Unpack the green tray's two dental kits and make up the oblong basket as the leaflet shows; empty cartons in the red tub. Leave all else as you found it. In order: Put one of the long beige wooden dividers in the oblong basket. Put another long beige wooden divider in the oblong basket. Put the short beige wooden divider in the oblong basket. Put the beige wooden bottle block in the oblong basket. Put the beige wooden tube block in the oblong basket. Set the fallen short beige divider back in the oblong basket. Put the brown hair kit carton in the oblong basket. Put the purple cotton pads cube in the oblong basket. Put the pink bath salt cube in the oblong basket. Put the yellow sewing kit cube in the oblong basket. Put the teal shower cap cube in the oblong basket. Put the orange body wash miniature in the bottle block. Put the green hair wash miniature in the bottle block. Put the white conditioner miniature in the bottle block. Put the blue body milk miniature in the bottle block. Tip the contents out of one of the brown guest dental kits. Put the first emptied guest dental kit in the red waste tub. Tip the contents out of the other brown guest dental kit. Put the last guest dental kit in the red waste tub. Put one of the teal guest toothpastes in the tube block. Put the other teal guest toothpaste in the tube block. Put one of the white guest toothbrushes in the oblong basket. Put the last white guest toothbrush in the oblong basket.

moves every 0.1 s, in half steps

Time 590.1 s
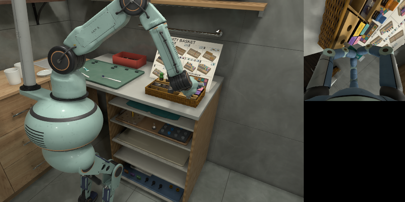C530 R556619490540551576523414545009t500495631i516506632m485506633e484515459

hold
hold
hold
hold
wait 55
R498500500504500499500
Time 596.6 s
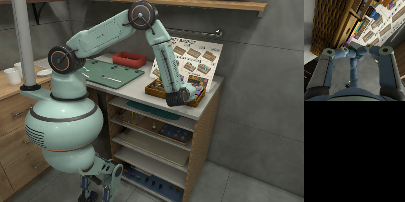C530 R556620492545525586511403523009t500496631i516506632m485506633e492527455

R500504500
R500508500
R500500500
hold
Rt500499500
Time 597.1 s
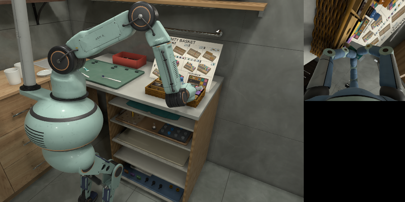C530 R556620492545525586511403522009t500496631i516506632m485506633e492527454

hold
hold
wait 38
R502496502494502511500
R503492505486504528500
R503492505486504528500
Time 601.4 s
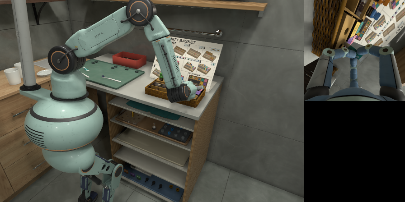C530 R556620492543536583523407528009t500495630i516506632m485506633e490523456

R502498502
R500504498
R500506498
R500506500
R500508500
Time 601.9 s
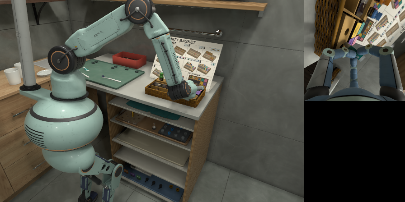C530 R556621492542538582526408530009t500495630i516507632m485506633e489522457

R500498500
hold
hold
hold
hold
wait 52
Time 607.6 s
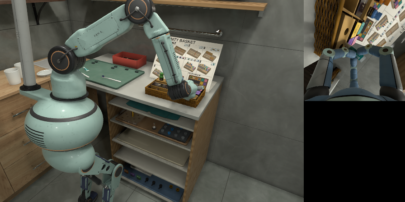C530 R556620492542538582526408530009t500495630i516507632m485506633e489522457

R496500497498500500500
R493498495
R492500497498500500500
R496504499
R500506500
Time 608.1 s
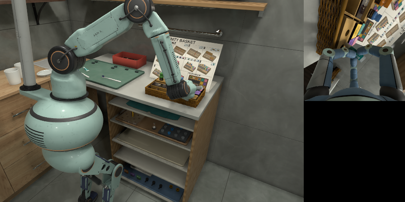C530 R555621491542539582526408531009t500495630i516507632m485506633e488521457

R500506500
R500508500
R500510500
R500498500
hold
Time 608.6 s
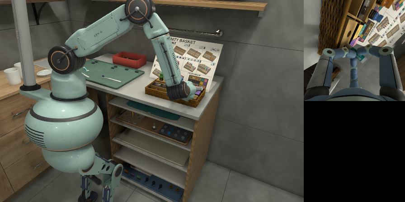C530 R555621491542539582526408531009t500495630i515507632m485506633e489522457

hold
hold
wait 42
Ri502501499m498501499
hold
Ri502503502m497503502
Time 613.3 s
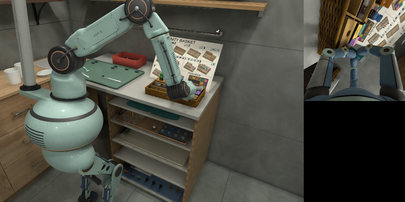C530 R555621491542539582526408531011t500495630i517507632m484507632e489521457

Ri502504502m498503502
Ri503503502m497503502
Ri503502502m497503502
Ri503502502
Rm498502501
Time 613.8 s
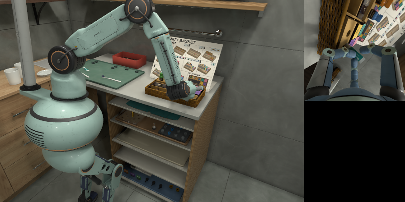C530 R555621491542539582526408531018t500495630i520511635m480511635e489521457

Ri501501501m498501501
Rm499501501
Ri500500501
Ri500500501m499500501
R498498498m499500501
R494490489i501501501
R489482478i501501501m500501501
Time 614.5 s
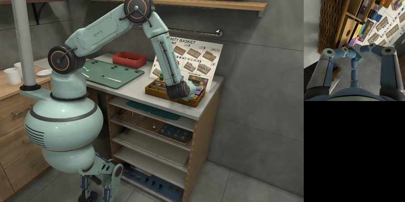C530 R555620490542539582526408531020t500495630i521512637m478512637e488520456

R487480476m500501501
R491480480i501500501m499501501
R496488489i501500501m499500501
Rm499500501
Ri501501501
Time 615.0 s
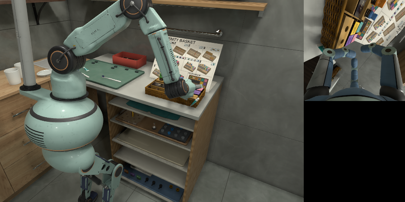C530 R553616486542540582526409531022t500495630i523513638m477513638e486517454

Rm499501501
Ri501501501
hold
Rm499500501
Ri501500501
